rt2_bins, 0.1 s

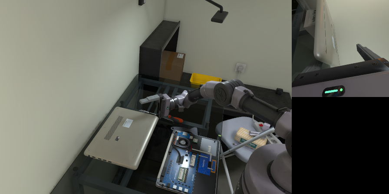R 631 -237 99, 70 71 0, 0 0 100, 110. Camera 376 641 818, 22 -79 -57, -95 -30 6

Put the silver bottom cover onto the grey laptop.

0 129 128 128 128 128 128 0
